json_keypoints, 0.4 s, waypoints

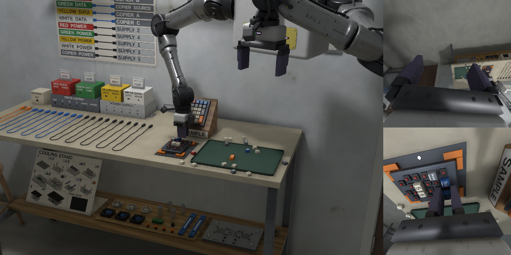R 45 -412 57, 0 0 -100, -95 -31 0, 18. L 524 225 538, 0 0 -100, 0 -100 0, 94. Base. Camera 1516 783 800, -74 -58 -35, -62 79 1
{"right": {"points": [44.5, -411.7, 177.2, 62.5, -406.0, 57.2, 26.6, -417.7, 57.2]}, "left": {"points": [523.6, 225.4, 657.6, 523.6, 168.4, 537.6, 523.6, 282.4, 537.6]}, "base": [0.0, 0.0, 0.000]}

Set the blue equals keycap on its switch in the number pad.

{"right": {"points": [45.8, -414.0, 174.7, 62.1, -409.0, 54.7, 29.4, -419.6, 54.7]}, "left": {"points": [523.5, 225.4, 657.2, 523.4, 168.4, 537.2, 523.5, 282.4, 537.2]}}
